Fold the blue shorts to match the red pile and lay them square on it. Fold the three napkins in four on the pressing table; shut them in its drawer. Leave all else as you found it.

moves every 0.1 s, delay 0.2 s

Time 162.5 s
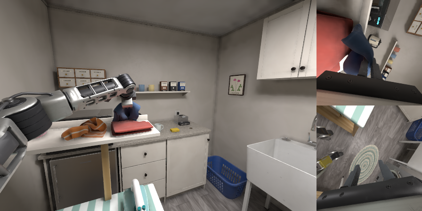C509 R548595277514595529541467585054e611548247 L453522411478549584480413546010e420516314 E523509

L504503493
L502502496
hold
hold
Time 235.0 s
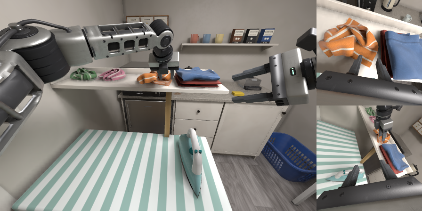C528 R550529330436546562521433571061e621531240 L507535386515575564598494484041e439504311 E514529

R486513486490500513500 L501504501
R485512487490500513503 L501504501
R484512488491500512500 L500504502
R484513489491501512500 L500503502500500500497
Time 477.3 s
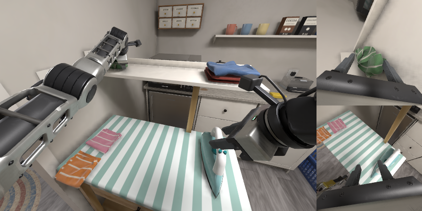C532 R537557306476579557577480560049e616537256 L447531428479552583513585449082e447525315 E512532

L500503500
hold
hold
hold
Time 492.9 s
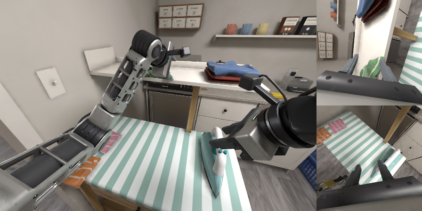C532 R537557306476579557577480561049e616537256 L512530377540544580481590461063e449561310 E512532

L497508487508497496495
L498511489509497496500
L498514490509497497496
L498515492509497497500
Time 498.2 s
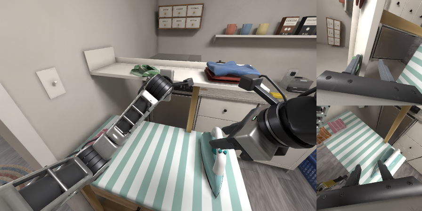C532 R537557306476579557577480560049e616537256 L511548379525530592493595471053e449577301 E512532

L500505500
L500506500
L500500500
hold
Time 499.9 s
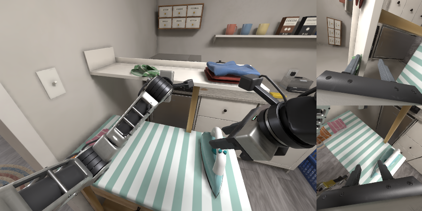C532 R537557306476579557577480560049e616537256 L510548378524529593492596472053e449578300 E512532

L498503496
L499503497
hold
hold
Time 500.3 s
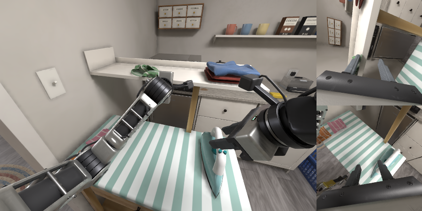C531 R537557306476579557577480560049e616537256 L510548376524529593492596472053e448579300 E512532

L500502500497501500494
L500501500496502501487
L500502500495502502500
L501503500494501501492
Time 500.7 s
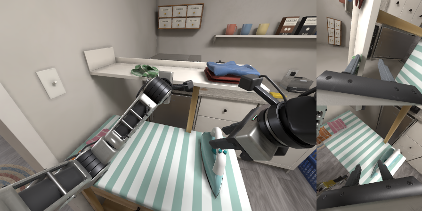C531 R537557306476579557577480560049e616537256 L509547376524530592493596471048e448579300 E512532

L501502500494500501500
L500503500494500502492
L501502501494500502500
L501501503495500502493
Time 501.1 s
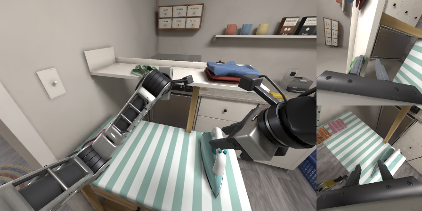C531 R537557306476579557577480560049e616537256 L510546376525535590491594467035e450577301 E512532

L501498503496500501500
L501499503496500501495
L501498504
L500498504498500501494
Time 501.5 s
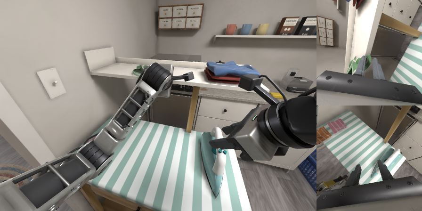C531 R537557306476579557577480560049e616537256 L510545375525541588489591461020e451574303 E512532

L500498503
L500498502500499500495
L500497502
L500495501
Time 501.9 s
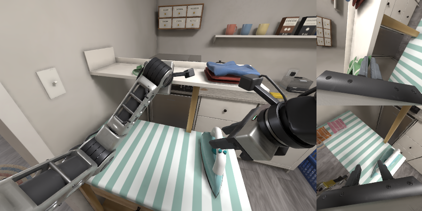C531 R537557306476579557577480560049e616537256 L510544376524544587488590458009e452572304 E512532

hold
hold
hold
hold
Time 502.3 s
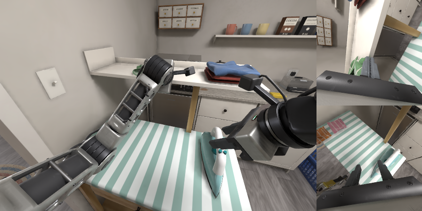C532 R537557306476579557577480560049e616537256 L510542376524543587488590458002e453571304 E512532

hold
R500499500501498498500 L500500500500501500500
R500497501502496496503 L500499499
R500496502504493495500 L500499499500502500500
R500495502505491493500 L500499499501503499500
R500493503506489491500 L499500498501503499500
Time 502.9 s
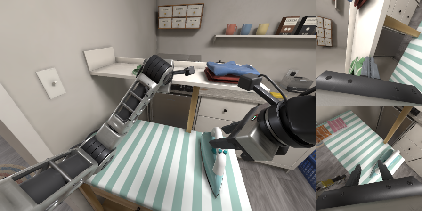C532 R537557306477578557574476562051e615537256 L510542376524543587488590458002e453571304 E512532

R500492505506488491503 L498500498501503500500
R500492506506488491500 L497499498501503500500
R501492507506489491500 L497499497501503500500e491501500
R500492508506489491500 L497499497501503499500
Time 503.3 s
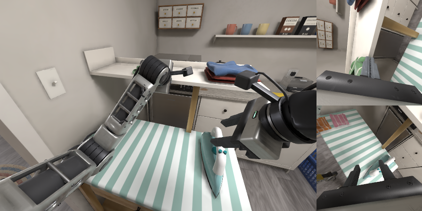C532 R537554307477576560560462571055e616535256 L509542375529542586487591460002e451572304 E512532

R500491509507488490504 L496499498501503499500
R500491510507488490500 L496500498500503500500
R500491510506488491500 L496499497500503500500
R500490511506488491500 L496499497501504500500
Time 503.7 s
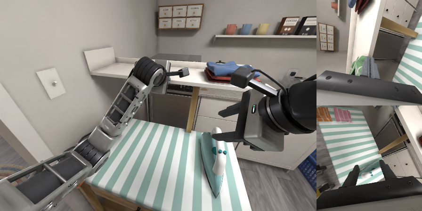C532 R537550311477574563540448575059e615534257 L508542374533541585486591462002e448573304 E512532

R500490511507489491503 L495499497501503499500
R500491512507489491500 L494499497501503499500
R501490512506488491500 L494500497501503500500
R500490512506488491500 L494500497501503500500
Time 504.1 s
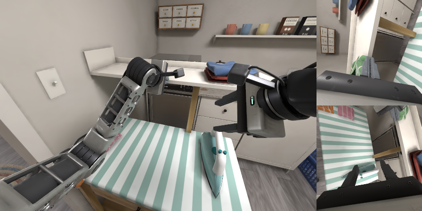C532 R537546316475571566518436575062e615532258 L506541372537540584484592463002e445575303 E512532

R500489513507489491503 L494499497501503500500
R500489514507489491500 L493500497501503500500
R500490514506489491500 L493500497501503499500
R500490513506490492500 L494500497500504499500
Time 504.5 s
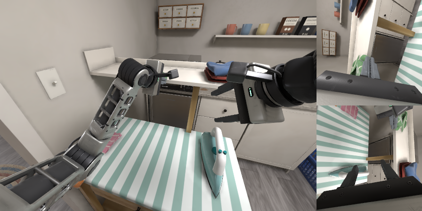C532 R537541321473568568495428570065e614531259 L503541371541538583483592466002e441576302 E512532

R499489514506492494505 L493499497501505499500
R498489516505496497500 L492499497501506499500
R496488518504499500503 L491500497501506499500
R495488519503500502500 L490500496502507499500
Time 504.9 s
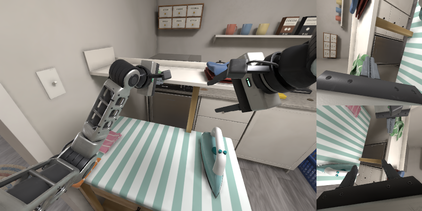C532 R537537327471565570476424561070e613530260 L500541370547537580482593468002e437578301 E512532

R494488521503500502503 L489500496502507499500
R491487523504500502500 L488499496501507499500
R490487524504500502503 L486499496501507499500
R490487525504500502500 L485500495502507499500
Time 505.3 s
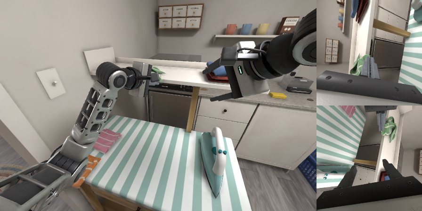C532 R535531336469561573476421556076e609529265 L496541368555534576480594472002e431579298 E512532

R489486526504501501503 L485500495502507499500
R489487526504501501500e486493513 L486500496501506499500
R490488524503500501500 L487499497501506499500
R493491518503500501500 L490500497501505499500
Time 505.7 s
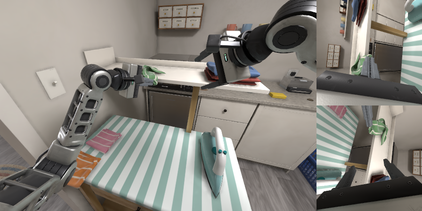C532 R530525347468556576478417552082e603527272 L489541366564532570479595477002e423581295 E512532

R495494512502500501500 L492500498501503499500
R498497506
hold
hold
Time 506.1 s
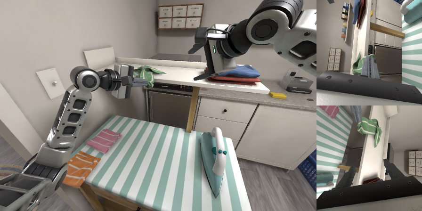C532 R527522356467553578480415549082e598525276 L484541365569529566479596479002e419581293 E512532

R500500500
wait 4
R501500500 L502500500 B500500501
R503500500 L503500501500501500500 B500500503
R504500499500501500500 L504500501 B500500507
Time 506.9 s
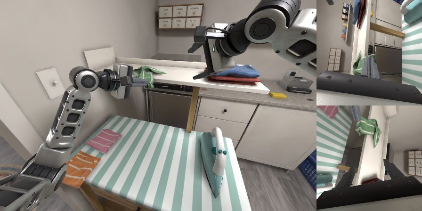C532 R527521356467553578480415548082e598525276 L484541365569529566479596480002e419581293 E512532

R505500499 L505500500500501500500 B500500510
R506499498500502500500 L506500500500501500500 B500500513
R509500497 L509500500500502500500 B500500516
R512500497501502500500 L513500501500503500500 B500500518
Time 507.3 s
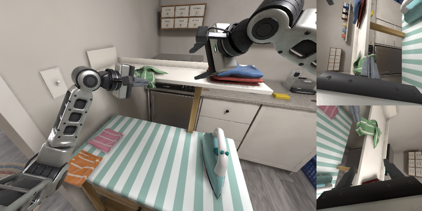C532 R528521356468553579480415549082e599525275 L486541365570529565479596480002e420581294 E512532

R514500497500503500500 L515500501500503500500 B500500520
R516499496500504500500 L517500500500503500500 B500500521
R516499495500504500500 L519500500500504500500 B500500522
R518500494500504500500 L520500500500504500500 B500500521
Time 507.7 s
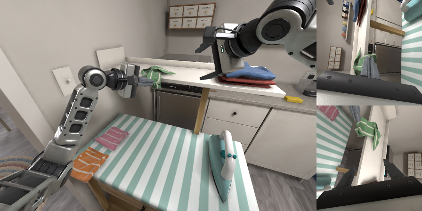C532 R533521354471552580482415549082e601526273 L491540365572529563478596480002e423580295 E512532

R519501494500504500500 L521500499500504500500 B500500521
R520500493500504500500 L520500499500504500500 B500500519
R518500493500504500500 L520499499500504500500 B500500517
R517501494500503500500 L519500499500504500500 B500500515
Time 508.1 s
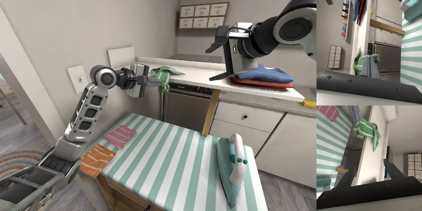C532 R541521352476552582485415550082e606526269 L500541365576530558477595482002e428579298 E512532

R515501495500503500500 L517500498500503500500 B500500513
R513500495500503500500 L514500499500502500500 B500500509
R511499495500503500500 L512500499500502500500 B500500505
R509500496 L510500499500502500500
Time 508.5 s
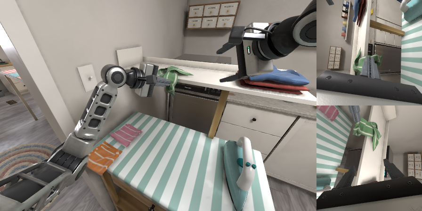C532 R549521349480552583488415550082e610527264 L508541364579530554476595483002e432578300 E512532

R506500497499501500500 L507500499500502500500
R504500498499501500500 L505500499
R503500499
L501500500
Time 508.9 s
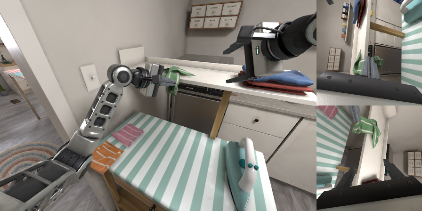C532 R552521347482552583489415551082e611527262 L513541364580530551475595483002e435578300 E512532

hold
hold
R499503503499501500504
R498507507497502500510
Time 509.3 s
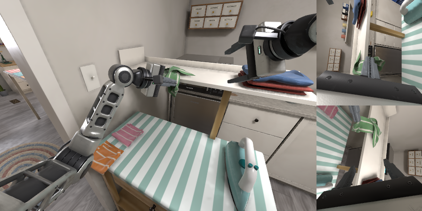C532 R553521347483552583490415551082e612527261 L514541364581530551475595484002e436578301 E512532

R496511512496504499500
R495513515495505499508
R494516517493506499500
R493517519493507499508
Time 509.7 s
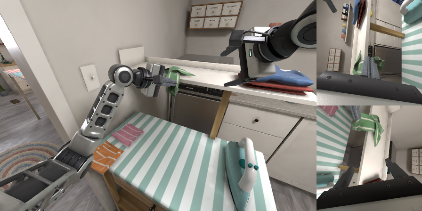C532 R552525351487556581492417556100e610527264 L514541364581530551475595484002e436578301 E512532

R492517519493506499500
R492516518493506499500
R492516518494506499500
R490515518496505500500
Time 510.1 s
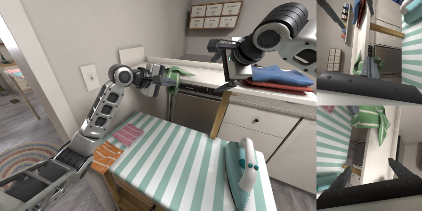C532 R549532359495565575496424565108e602526273 L514541364581530551475595484002e436578300 E512532

R490516518496504500500
R489515518496504500500
R489514517497503500500
R490513515498503500500
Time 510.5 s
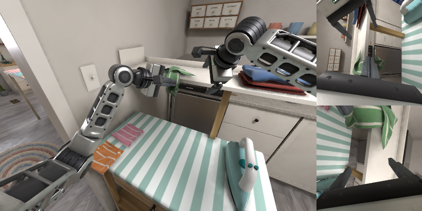C532 R545539367501571570501430571108e593527280 L514541364581530551475595484002e436578301 E512532

R493510512498503500500
R494506508
R497503504
R499501501500500500500
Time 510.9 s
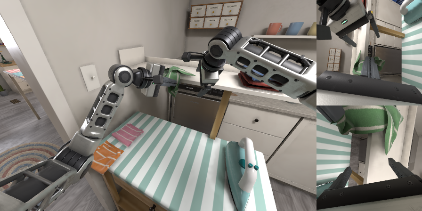C532 R541544373504574567504432574108e585527285 L514541364581530551475595484002e436578300 E512532

hold
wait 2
R500500502
R499500505
R498500506
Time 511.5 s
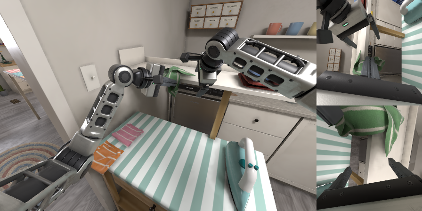C532 R540545374504574567504432574108e583527285 L514541364581530551475595484002e436578301 E512532

R499500505
R499500505499500500500
R499500505
R498500505
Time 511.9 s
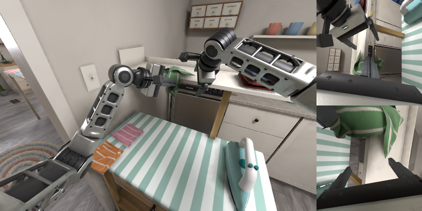C532 R540545376504574567504432574108e582527286 L514541364581530551475595484002e436578300 E512532

R498501505500501500500
R498501506
R499500506
R499500506
